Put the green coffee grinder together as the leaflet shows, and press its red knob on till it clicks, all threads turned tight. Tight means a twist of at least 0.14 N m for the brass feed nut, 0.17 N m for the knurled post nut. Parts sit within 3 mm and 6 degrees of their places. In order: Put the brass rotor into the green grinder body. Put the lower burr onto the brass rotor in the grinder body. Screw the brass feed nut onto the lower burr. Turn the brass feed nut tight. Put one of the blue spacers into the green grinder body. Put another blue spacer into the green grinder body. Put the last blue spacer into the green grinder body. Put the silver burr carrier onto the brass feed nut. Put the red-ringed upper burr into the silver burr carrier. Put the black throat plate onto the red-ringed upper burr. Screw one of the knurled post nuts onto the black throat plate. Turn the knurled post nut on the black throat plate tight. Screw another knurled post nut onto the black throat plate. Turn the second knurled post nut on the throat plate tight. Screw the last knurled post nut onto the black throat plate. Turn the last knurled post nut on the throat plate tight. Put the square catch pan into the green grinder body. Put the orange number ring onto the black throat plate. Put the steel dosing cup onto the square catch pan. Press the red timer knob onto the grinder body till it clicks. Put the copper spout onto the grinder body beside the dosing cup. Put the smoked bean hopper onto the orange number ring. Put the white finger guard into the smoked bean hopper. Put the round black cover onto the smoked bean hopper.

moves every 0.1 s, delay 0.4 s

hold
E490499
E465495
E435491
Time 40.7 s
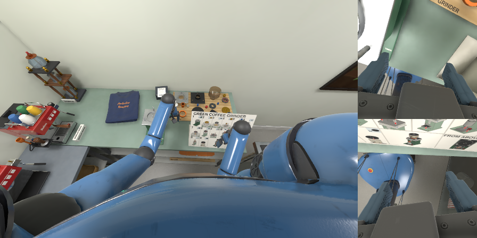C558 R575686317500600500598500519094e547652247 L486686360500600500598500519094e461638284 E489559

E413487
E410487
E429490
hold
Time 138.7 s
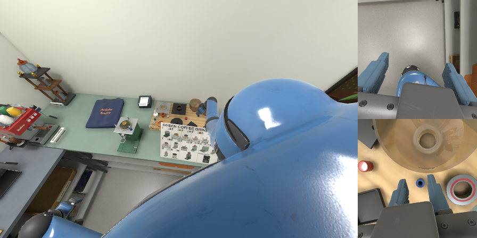C555 R545719422472593525575504566034e547633335 L371682242468594512537501593094e459654207 E462555

R500512501
R501508499501501500500
hold
hold
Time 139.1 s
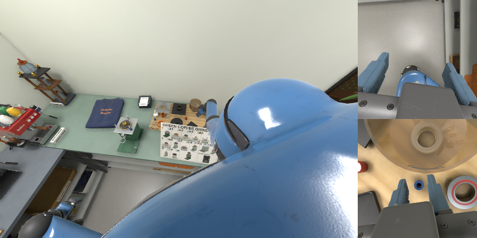C555 R545724422473592529575501567034e548630338 L371682242468594512537501593094e459654207 E462555

hold
R499500500500500500474
hold
hold
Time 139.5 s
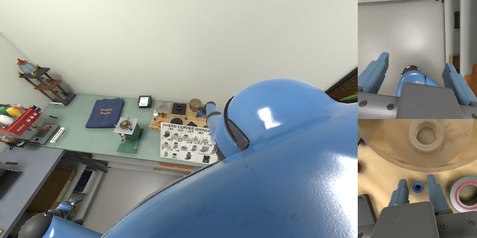C555 R545727422473591530575500566034e548628340 L371682242468594512537501593094e459654207 E462555

hold
hold
hold
R501498500
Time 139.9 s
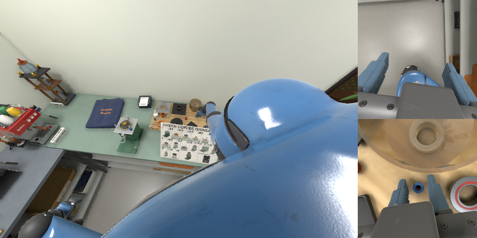C555 R545728422473591530575500566028e548628340 L371682242468594512537501593094e459654207 E462555

R501493501498501499500
R500487500496502498500
R495481496491505497500
R489476492488508496500
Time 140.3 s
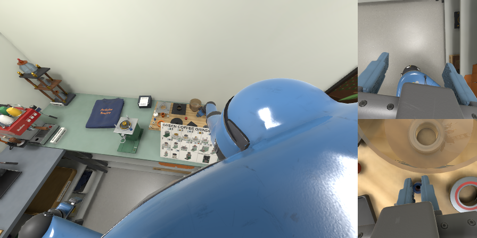C555 R545727422473591530575500566016e548628340 L371682242468594512537501593094e459654207 E462555

R480472487487509496500
R471469483487509496500
R464469483489508496500
R460471485492507497500
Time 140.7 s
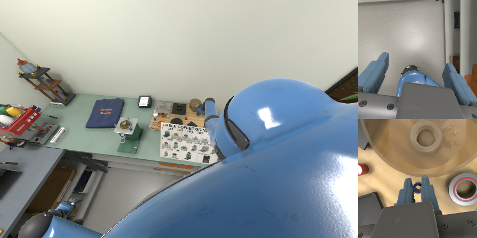C555 R543719421479596521580504560016e544633335 L370682242468594512537501593094e459654207 E462555

R458473487494507498500
R456473489496506499500
R456475489498505499500
R456476490499505499500
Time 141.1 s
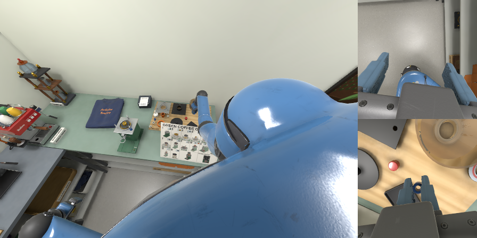C555 R529706413487599508588508548016e536638330 L371682242468594512537501593094e459654207 E462555

R455476490500506499500
R455477490501506499500
R455477490502505499500
R455477490502505500500
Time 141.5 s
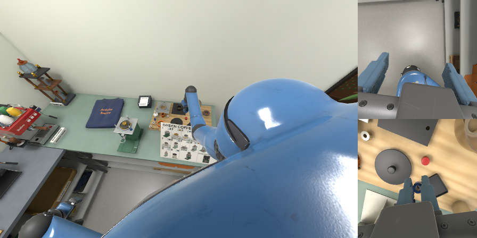C555 R509694409490599505592507539016e527639327 L371682242468594512537501593094e459654207 E462555

R455478490502505500500
R455478490503505499500
R455477491504505499500
R455477491504505500500
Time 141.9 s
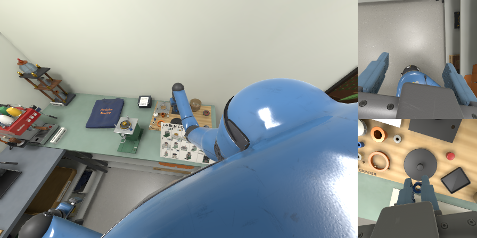C555 R489684404492599509595504531016e519639324 L371682242468594512537501593094e459654207 E462555

R455479490503505500500
R454479490504505500500
R454479490504505500500
R455478491504504500500
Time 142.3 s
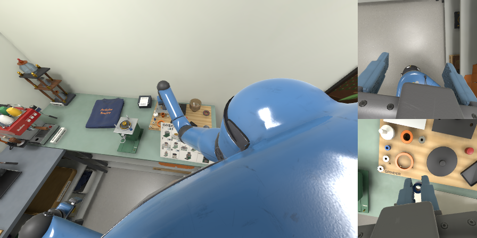C555 R469674400495599515597502523016e509637324 L371682242468594512537501593094e459654207 E462555

R454478491505504500500
R454480490505505500500
R454480490505505501500
R454480490505505501500
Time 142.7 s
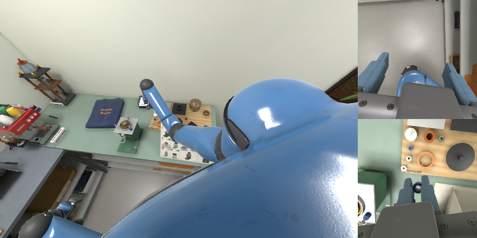C555 R448664395496598521599500516016e498632324 L371682242468594512537501593094e459654207 E462555

R454481490505505500500
R453482490506505500500
R453487491506505501500
R457494491506505502500
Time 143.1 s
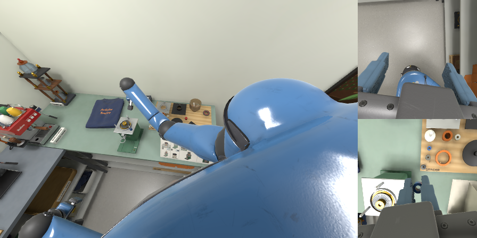C555 R428656391498596529600499508016e485624323 L371682242468594512537501593094e459654207 E462555

R471503494505504501500
R486509498504503501500
R496507500
hold
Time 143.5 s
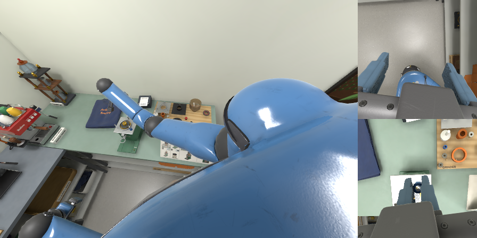C555 R407650386500593537600500500016e472612321 L371682242468594512537501593094e459654207 E462555

R501500500
hold
hold
R500504500e499504500 L500505500e500505500
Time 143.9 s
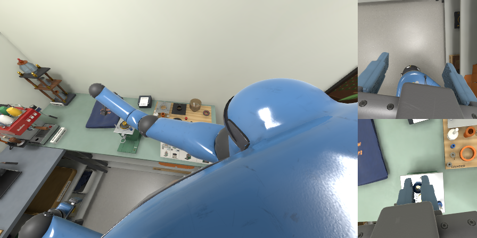C555 R403653386501591541600501497016e470610319 L371682242468594512537501593094e459654207 E462555

R500512500e499512500 L500512500e500513500
R501520500e500519500 L500519500e500519500
R500525500e500521500 L500524500e501520499
R500524500e500520500 L500525500e502520499
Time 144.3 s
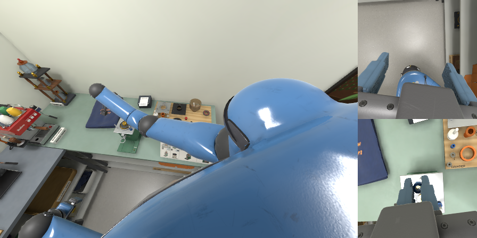C555 R403653386501591541600500497016e470610319 L371682242468594512537501593094e459654207 E462555

R500520500e500519500 L500521500e501520500
R500518500e500519500 L500518500e500520500
R500518500e500519500 L501518499e500520500
R500515500e499519500 L501515500e499520501
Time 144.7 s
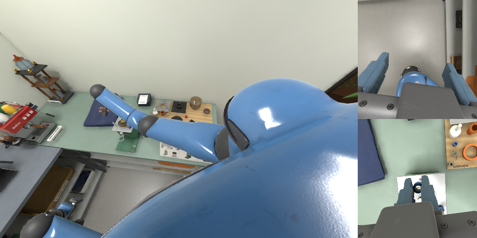C555 R403655386501591540600500497016e470610319 L370684242468594512537501593094e460654207 E462555

R500507500e499513500 L500507500e498515501
hold
hold
hold
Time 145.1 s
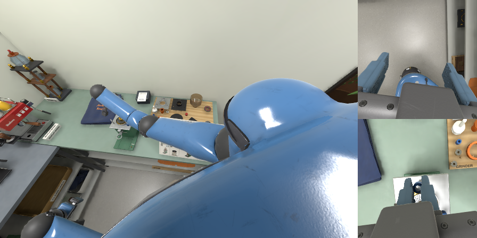C555 R403654386501591541600500497016e470610319 L371683242468594512537501593094e460654207 E462555

hold
hold
R501502500500500499500
R501503500500500497500
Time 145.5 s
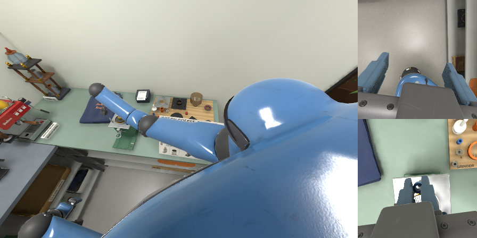C555 R403653386501591541600501497016e469610319 L371682242468594512537501593094e459654207 E462555

R500504500500500496500
R500504500500500496500
R500504499
R500505499
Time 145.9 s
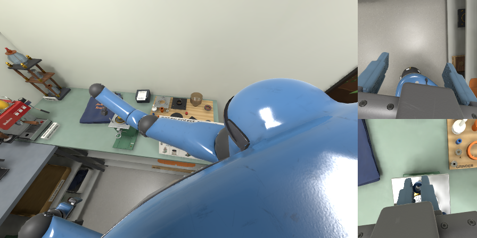C555 R403653386503591541600498497016e469609319 L371682242468594512537501593094e459654207 E462555

R500506500
R500505500
R500505500
R499505500
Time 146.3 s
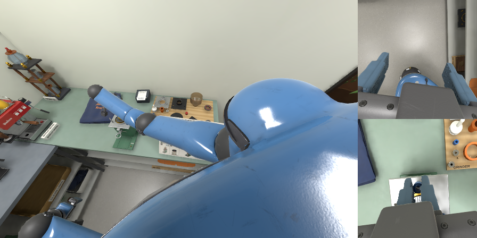C555 R403655386506591541600495497016e468607320 L371682242468594512537501593094e459654207 E462555

R499505500
R500505500
R500505500
R500504500
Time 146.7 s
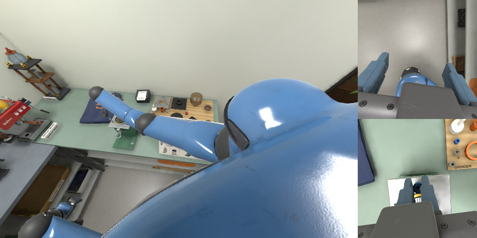C555 R403658386506591541600495497016e467606320 L371682242468594512537501593094e459654207 E462555

R500502500
hold
hold
R501503500500500502500
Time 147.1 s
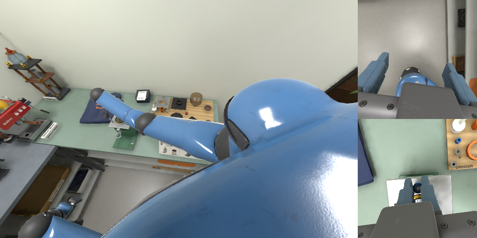C555 R403660386506591541600495497016e467606320 L370682242468594512537501593094e459654207 E462555

R502507500500500505500
R501513500500500504500
R501517500
R501514500
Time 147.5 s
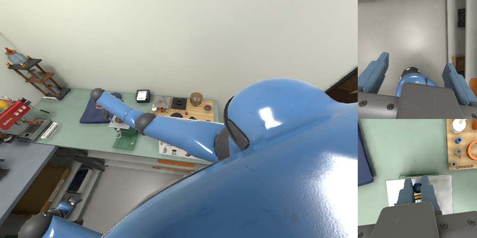C555 R403661386505591541600496497016e468608320 L371682242468594512537501593094e459654207 E462555

R501509500500500500511
R501505500
hold
hold
